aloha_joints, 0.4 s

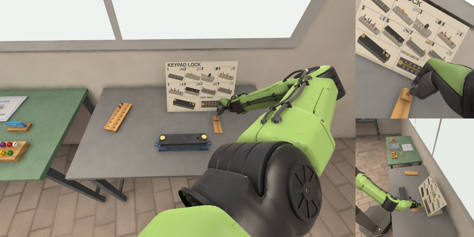R joints -53 84 83 -16 127, 331 -628 75, 15 7 -99, 67 -74 5, 0, tips 15 37 124, 16 55 126, 6 44 63, -10 42 56. Torso joints 838. Base. Head -46 52. Camera 103 -55 737, 43 -45 -78, -72 -70 0
[-0.929, 1.472, 1.441, -0.275, 2.223, 0.00, 0.015, 0.037, 0.124, 0.016, 0.055, 0.126, 0.006, 0.044, 0.063, -0.010, 0.042, 0.056, 0.838, 0.000, 0.000, 0.000, -0.799, 0.900]

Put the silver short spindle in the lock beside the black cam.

[-0.925, 1.467, 1.441, -0.276, 2.217, 0.01, 0.016, 0.049, 0.120, 0.018, 0.044, 0.121, 0.006, 0.044, 0.063, -0.010, 0.043, 0.055, 0.877, 0.000, 0.000, 0.000, -0.798, 0.900]
